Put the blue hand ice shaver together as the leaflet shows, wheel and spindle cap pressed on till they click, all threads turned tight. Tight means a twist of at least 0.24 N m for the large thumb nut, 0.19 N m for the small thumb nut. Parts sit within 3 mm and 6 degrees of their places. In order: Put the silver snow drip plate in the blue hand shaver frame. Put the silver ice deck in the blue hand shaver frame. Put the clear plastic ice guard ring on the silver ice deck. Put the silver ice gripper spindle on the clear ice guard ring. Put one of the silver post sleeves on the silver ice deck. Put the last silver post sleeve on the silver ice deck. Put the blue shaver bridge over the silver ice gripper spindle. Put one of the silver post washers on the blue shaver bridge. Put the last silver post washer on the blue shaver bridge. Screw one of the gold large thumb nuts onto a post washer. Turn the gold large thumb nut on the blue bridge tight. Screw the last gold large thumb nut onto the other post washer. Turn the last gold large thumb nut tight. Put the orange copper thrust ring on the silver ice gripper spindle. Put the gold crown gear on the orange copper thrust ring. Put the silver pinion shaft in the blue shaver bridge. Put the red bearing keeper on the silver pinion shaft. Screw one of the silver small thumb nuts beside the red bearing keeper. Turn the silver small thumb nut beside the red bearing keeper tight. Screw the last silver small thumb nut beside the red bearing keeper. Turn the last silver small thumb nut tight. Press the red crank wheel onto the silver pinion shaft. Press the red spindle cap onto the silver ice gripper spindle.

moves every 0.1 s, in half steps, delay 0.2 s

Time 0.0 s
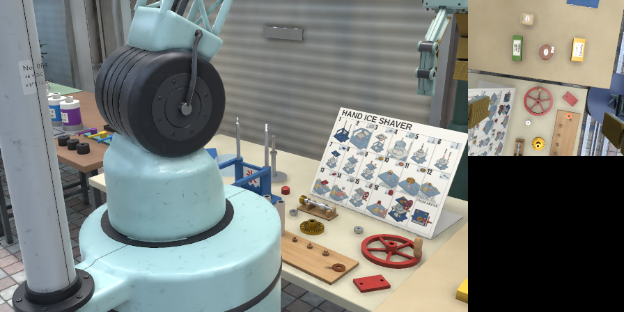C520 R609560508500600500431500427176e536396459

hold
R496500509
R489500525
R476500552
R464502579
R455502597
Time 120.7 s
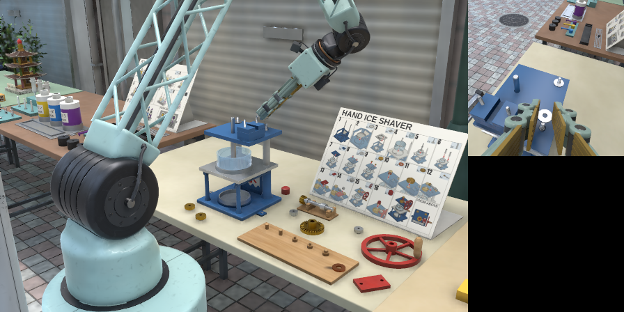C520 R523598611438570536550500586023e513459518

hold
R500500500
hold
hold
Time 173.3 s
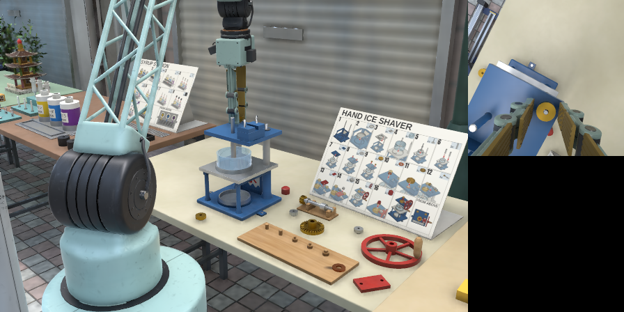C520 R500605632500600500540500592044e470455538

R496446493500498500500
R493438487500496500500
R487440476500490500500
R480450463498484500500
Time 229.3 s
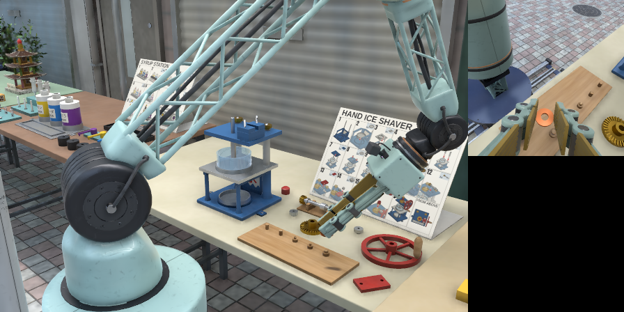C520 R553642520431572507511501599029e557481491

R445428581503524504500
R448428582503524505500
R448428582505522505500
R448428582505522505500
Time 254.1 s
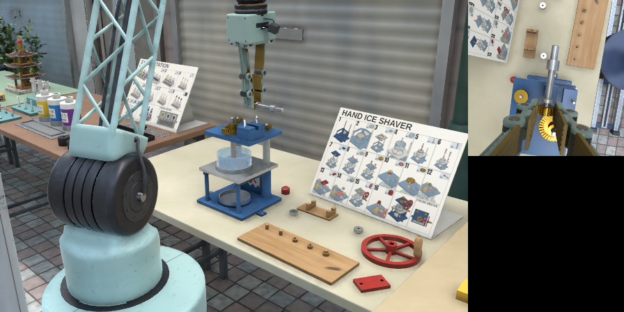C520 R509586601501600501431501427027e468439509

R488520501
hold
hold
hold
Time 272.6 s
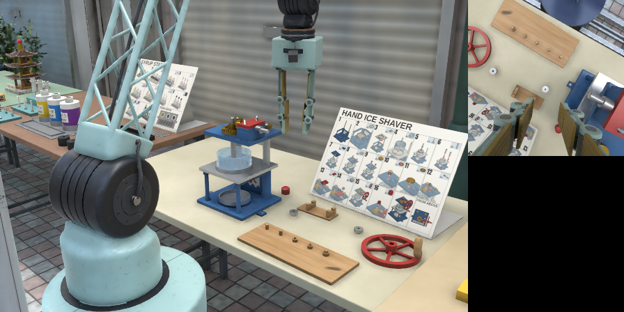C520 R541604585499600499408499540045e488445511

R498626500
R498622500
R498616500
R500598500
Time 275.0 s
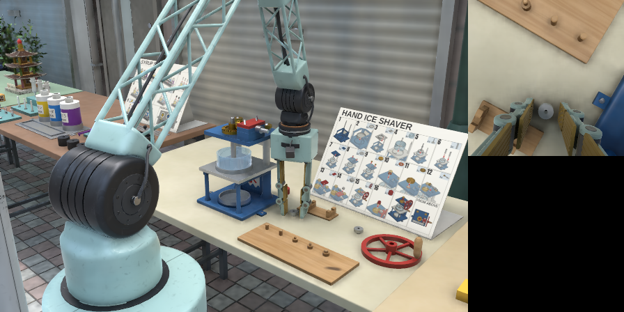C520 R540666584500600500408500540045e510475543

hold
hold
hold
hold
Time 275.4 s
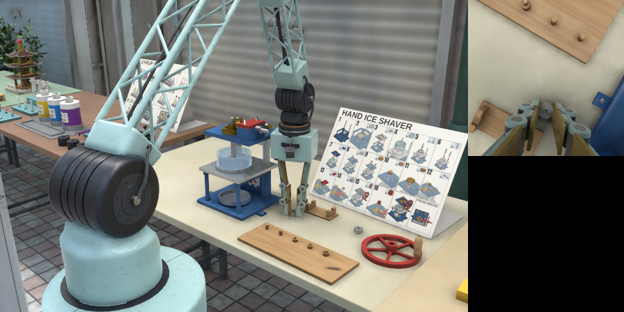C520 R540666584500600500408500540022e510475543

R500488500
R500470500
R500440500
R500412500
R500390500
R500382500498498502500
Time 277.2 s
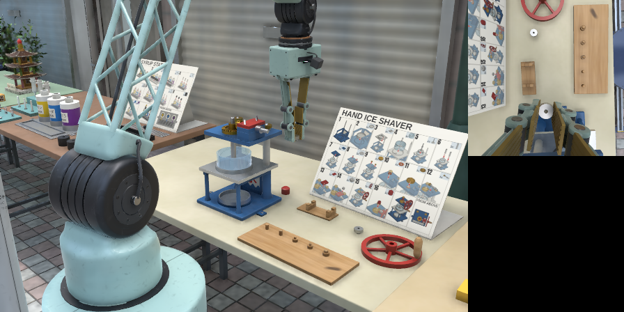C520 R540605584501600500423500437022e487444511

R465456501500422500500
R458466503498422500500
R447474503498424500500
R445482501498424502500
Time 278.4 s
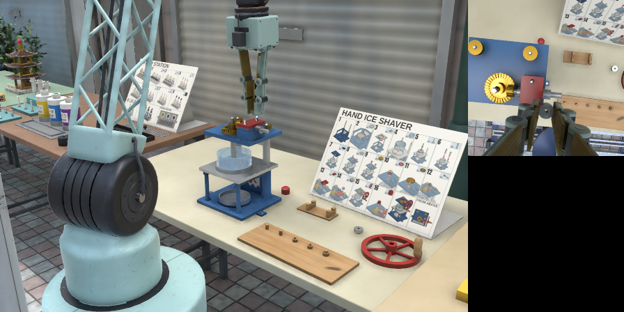C520 R510586585502600500572499431022e466434498

R488498501
R496500501498500502500
hold
hold
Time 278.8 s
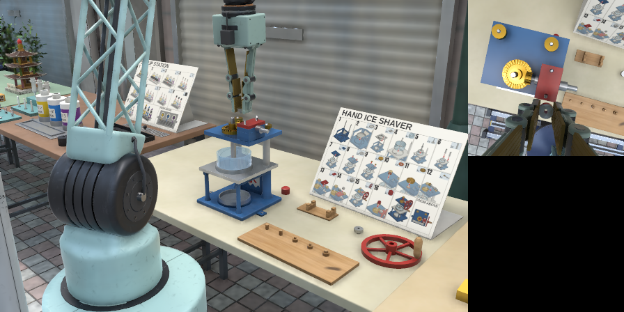C520 R503585585501600500578500438022e463433496

R506510511
R512520520
R512526520
R506520511
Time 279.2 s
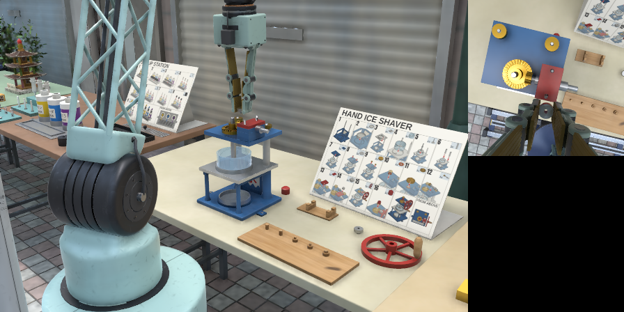C520 R503586586500600500579500438022e464434498

R501512504
R500504500
R500500498502500500500
hold
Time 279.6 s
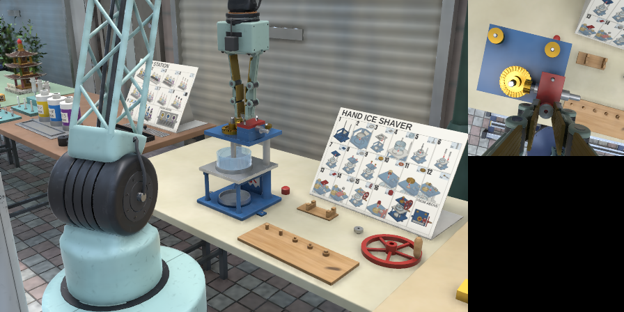C520 R505590589500600499579499438022e466436503

hold
hold
R500504502
R500506500
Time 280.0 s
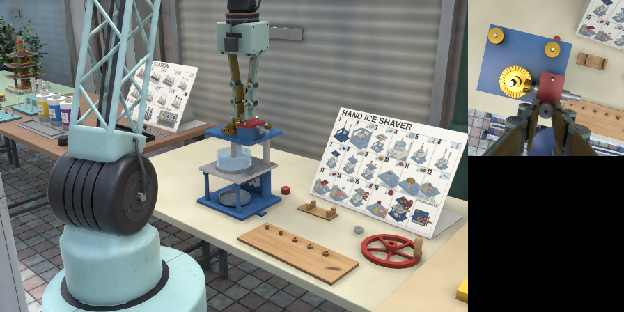C520 R505590589500600500579500438022e466436502

R500508500
R500506500
R500508502
R500508500
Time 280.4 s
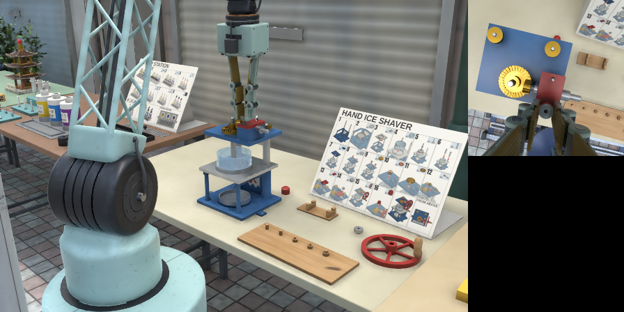C520 R505592589500600500579500438022e466436503

R500508500
R500508500
R500508500
hold
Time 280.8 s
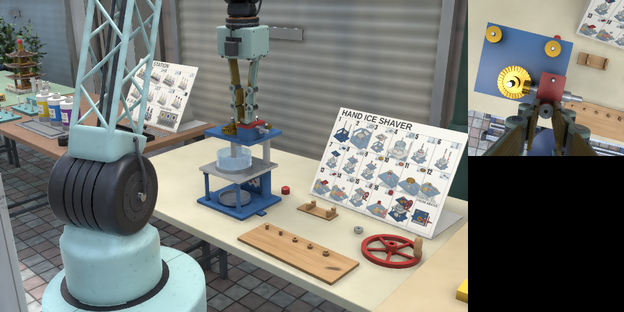C520 R505593589500600500579500438022e467436504

R500500500
hold
hold
hold
hold
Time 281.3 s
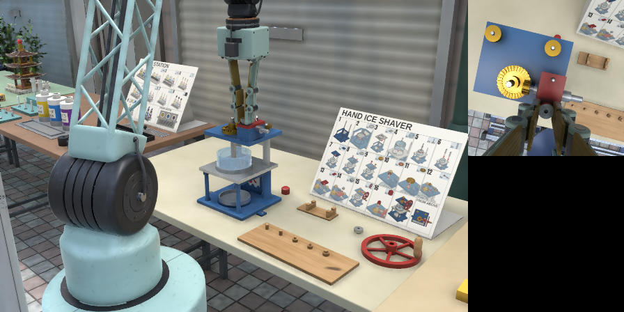C520 R505594589500600500579500438022e467437504

hold
R500500502
R500502502500506500500
R500502502500534500500
R500502502502566500500
R500502502500582500500
R500502502500584500500
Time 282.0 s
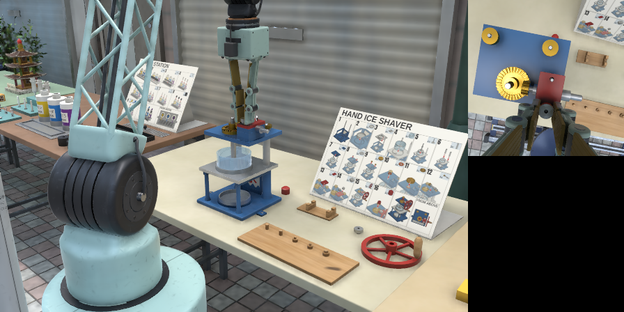C520 R505594589500600500572500431022e467437504

R500502502500582500500
R500502500502582500500
R500502500500584500500
R500502500500584500500
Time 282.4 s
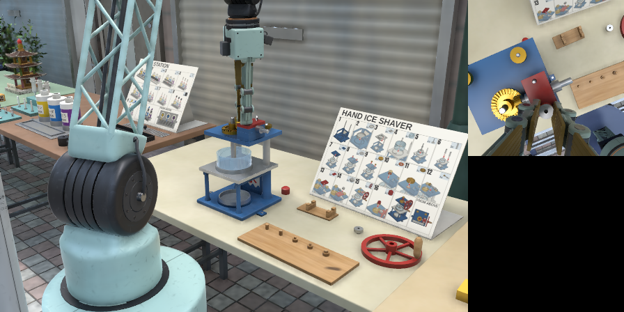C520 R505594589500600500519500402022e467437504

R500502500500582500500
R500502500500582500500
R500502500500584500500
R500502500500584500500
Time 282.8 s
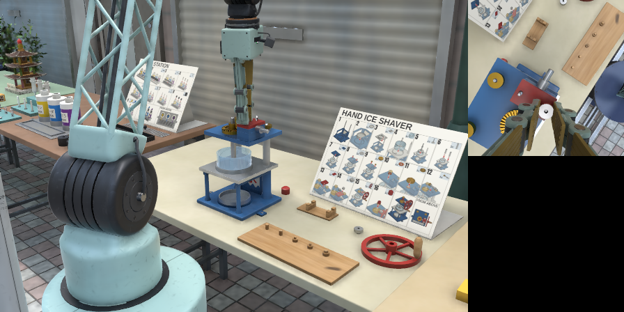C520 R505594589500600500459500409022e467437504

R500502500500582500500
R500502500500582500500
R500502500500582500500
R500502500500582500500
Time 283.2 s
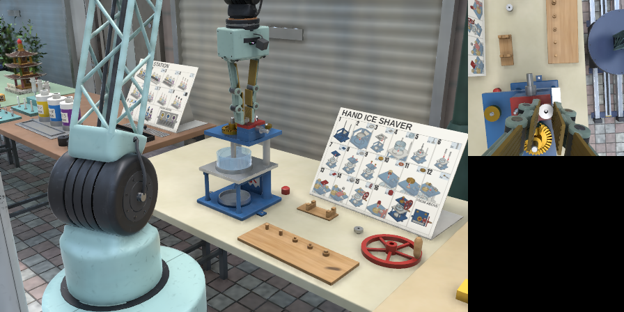C520 R505594589500600500413500450022e467437504

R500502500500582500500
R500502500500582500500
R500502500500584500500
R500502500500584500500
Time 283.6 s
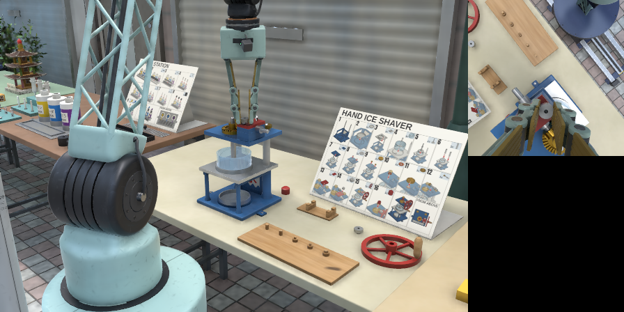C520 R505594589500600500400500510022e467437504

R500502500500582500500
R500502500500582500500
R500502500500582500500
R500502500500582500500
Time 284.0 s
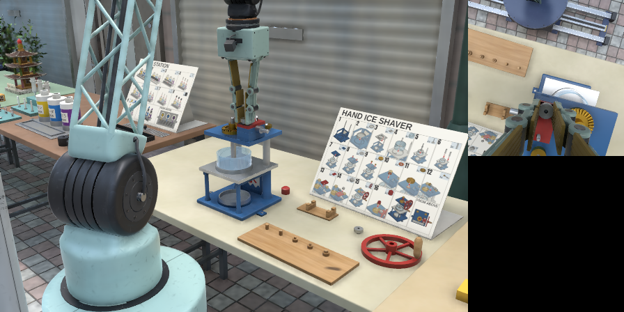C520 R505594589500600500425500566022e467437504

R498502500500582500500
R498502500500584500500
R498502500500584500500
R500502500500582502500
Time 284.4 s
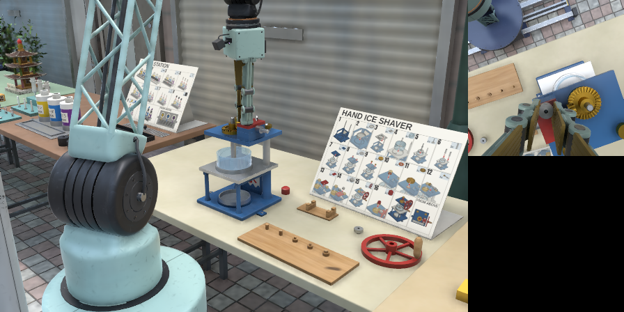C520 R505594589500600500476500597022e467437504

R498502500502582502500
R498502500502582500500
R498502500500582500500
R498502500500582500500
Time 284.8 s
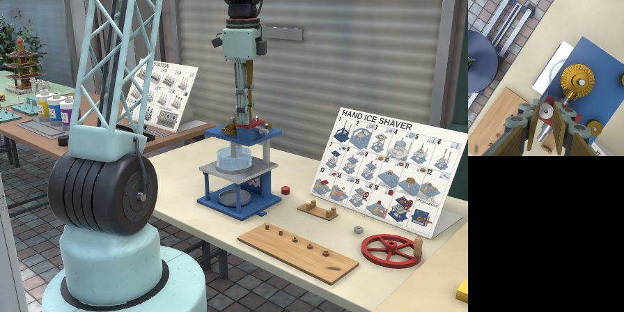C520 R505594589500600500538500593022e467437504

R498502502502584500500
R498502502502584500500
R500502502500582502500
R500502502502582502500
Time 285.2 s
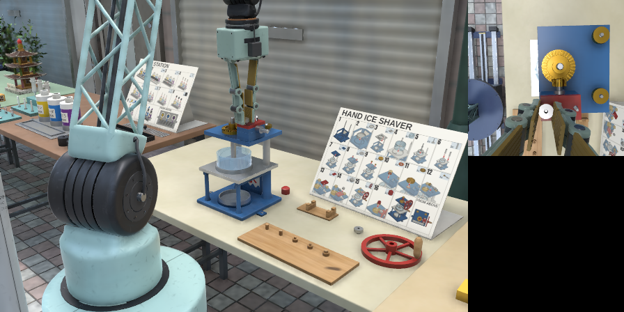C520 R505594589501600500584499554022e467437504

R500502502502582500500
R498502502500572500510
R500502502500542500500
hold
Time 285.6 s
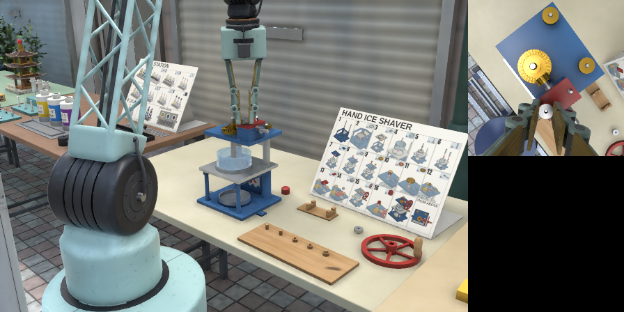C520 R505594589500600500600500495022e467437504

hold
hold
hold
R500500500500490500500
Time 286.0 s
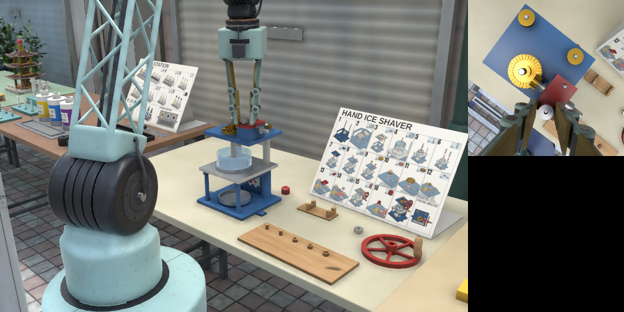C520 R505594589500600500597500476032e467437504

R500500500500460500500
R500500500500430500500
R500500500500418500500
R500500500500416500500
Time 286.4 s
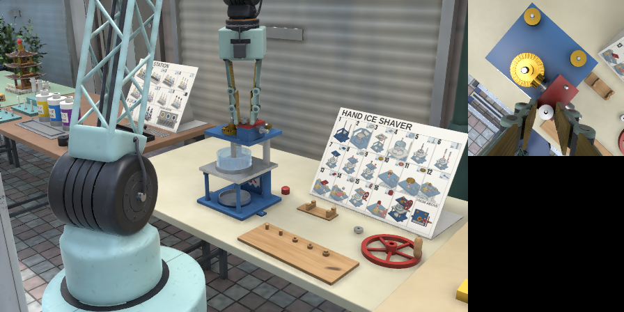C520 R505594589500600500599500489032e467437504

R500500500500416500500
R500500500500418500500
R500500500500418500500
R500500500500418500500
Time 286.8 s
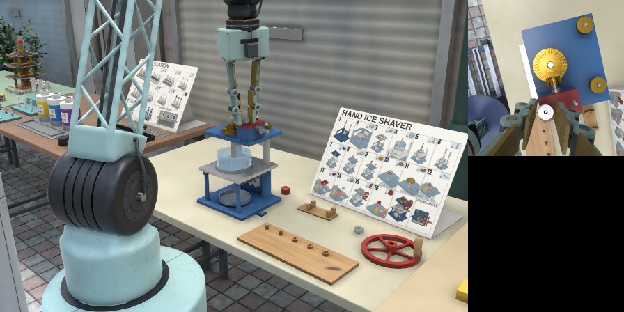C520 R505594589500600500587500549032e467437504

R500500500500416500500
R500500500500416500500
R500498500500418500500
R500498500500418500500
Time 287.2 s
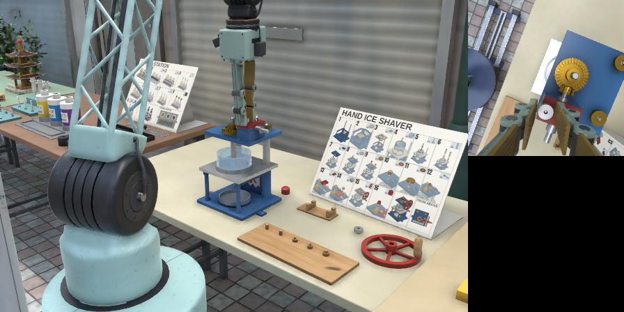C520 R505594589500600500543500590032e467437504

R500500500500418500500
R500500500500418500500
R500500500500418498500
R500500500500418498500
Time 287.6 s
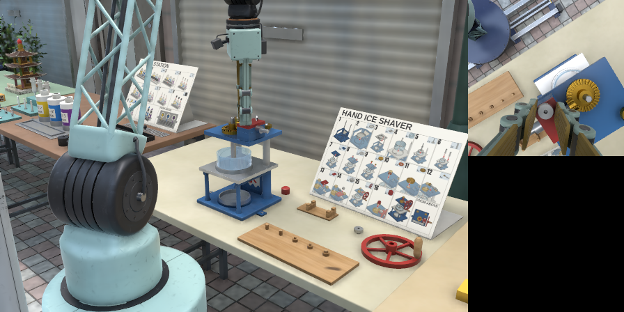C520 R505594589500600501482499598032e467437504

R500500500498416500500
R500500500498416500500
R500500500500418500500
R500500500500418500500
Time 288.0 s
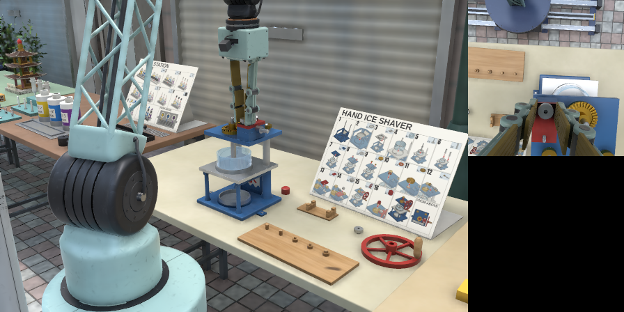C520 R505594589500600500428500570032e467437504

R500500500500418500500
R500500500500418500500
R500498500500418500500
R500500500500416500500
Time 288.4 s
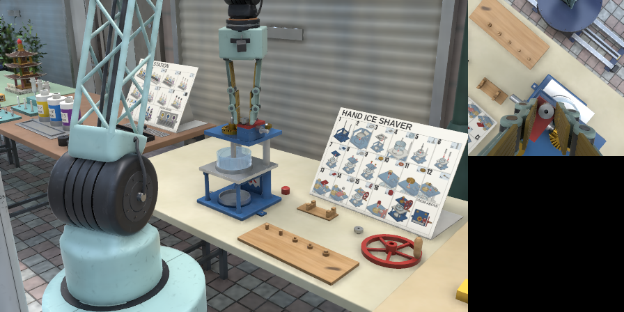C520 R505594589500600500401500515032e467437504

R500500500500416500500
R500500500500418500500
R500500500500418500500
R500500500500418500500
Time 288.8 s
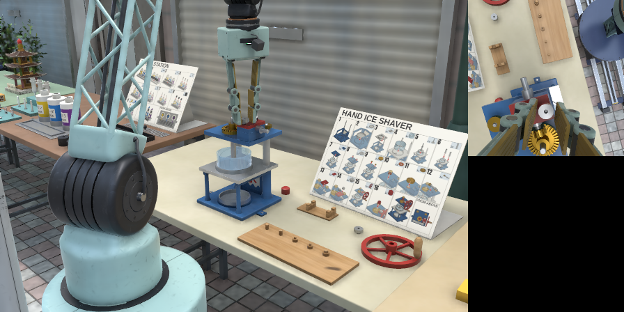C520 R505594589500600500411500454032e467437504

R500500500500418500500
R500498500500418500500
R500498500500418500500
R500500500500416500500
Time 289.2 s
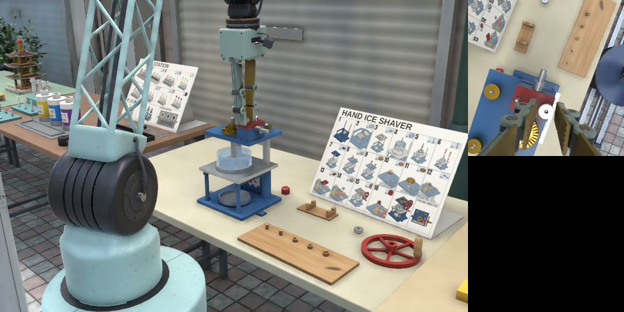C520 R505594589500600500454500411032e467437504

R500500500500416500500
R500500500500418500500
R500500500500418500500
R500500500500418500500
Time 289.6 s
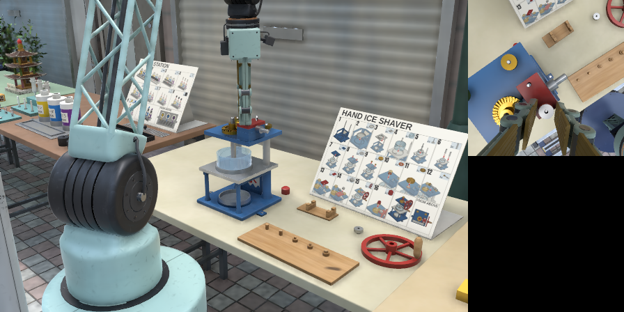C520 R505594589500600500514500401032e467437504

R500500500500418500500
R500500500500432500482
R500500500500466500500
R500500500500492500500
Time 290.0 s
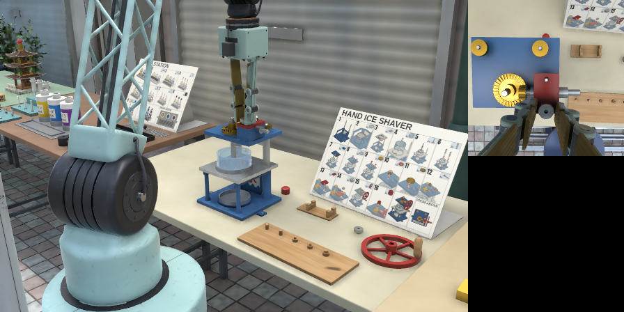C520 R505594589500600500574500432032e467437504

hold
R500500500
hold
hold
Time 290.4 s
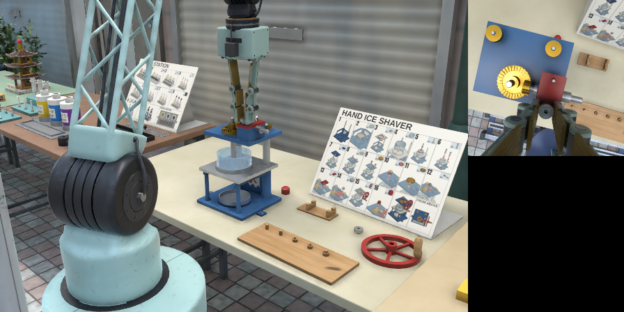C520 R505594589500600500579500439024e467437504

hold
R500500500500534500500
R500500500500568500500
R500500500500582500500
R500500500500582500500
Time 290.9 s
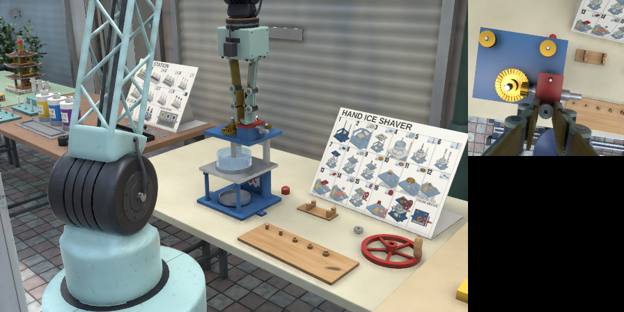C520 R505594589500600500568500426024e467437504

R500500500500584500500
R500500500500584500500
R500500500500582500500
R500500500500582500500
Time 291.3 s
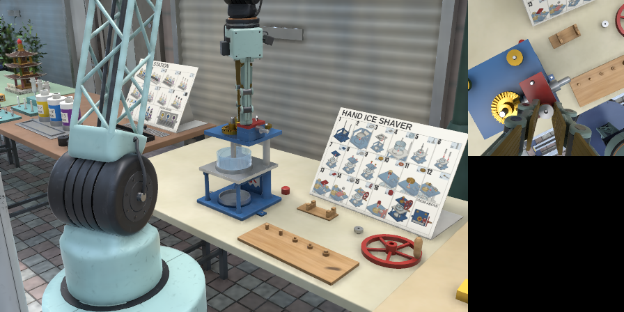C520 R505594589500600500512500401024e467437504

R500500500500582500500
R500500500500584500500
R500500500500584500500
R500500500500582500500
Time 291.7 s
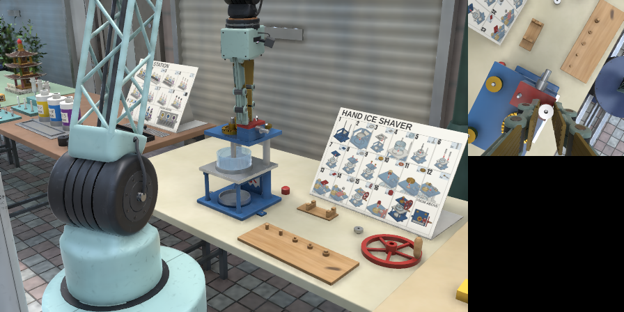C520 R505594589500600500453500412024e467437504

R500500500500582500500
R500500500500582500500
R500500500500582500500
R500500500500584500500
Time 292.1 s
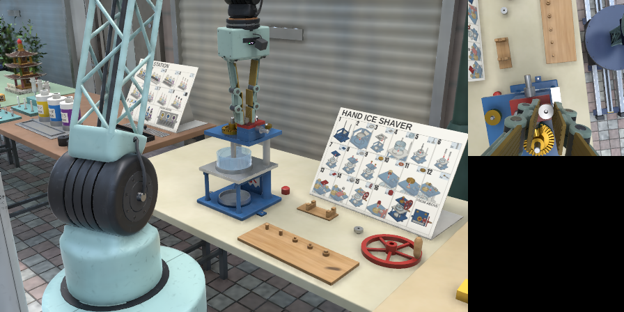C520 R505594589500600500410500456024e467437504

R500500500500584500500
R500500500500582500500
R500500500500582500500
R500500500500582500500
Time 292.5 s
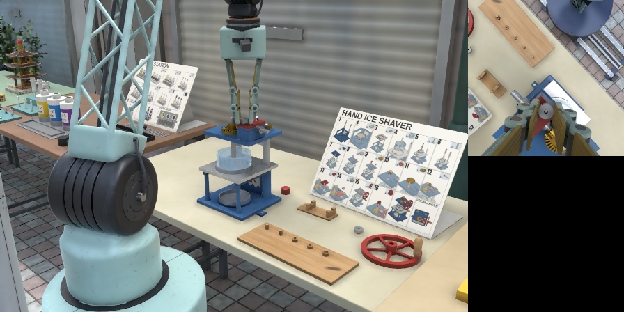C520 R505594589500600500401500517024e467437504

R500500500500582500500
R500500500500584500500
R500500500500584500500
R500500500500582500500
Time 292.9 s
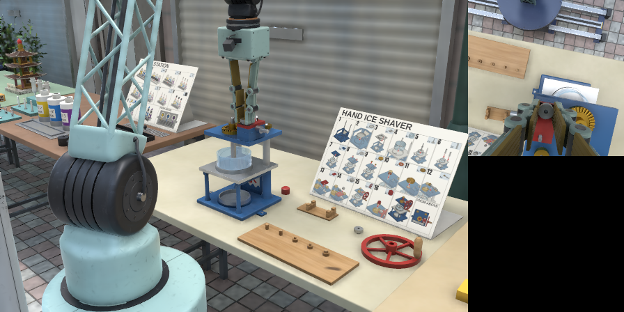C520 R505594589500600500429500571024e467437504

R500500500500582500500
R500500500500582500500
R500500500500582500500
R500500500500584500500
